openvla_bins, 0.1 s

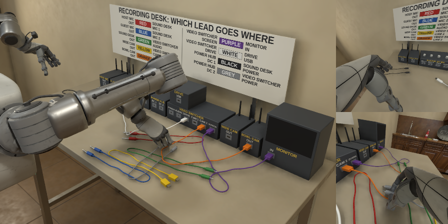R -11 127 1346, 31 67 68, 69 33 -64, 0, tips 18 40 121, 20 61 123, 7 48 68, -11 45 61. L -524 -201 1527, 42 82 39, -6 45 -89, 104, tips 9 10 133, 25 -112 135, 6 -113 135, -11 -113 131. Base. Camera 1609, 0 -89 -45

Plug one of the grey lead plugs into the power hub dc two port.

123 115 120 128 128 128 0 128 126 129 128 130 129 128 128 128 128 128 128 128 128 128 128 128 128 255 128 128 128 128 128 128 128 128 128 128 128 128 128 128 128
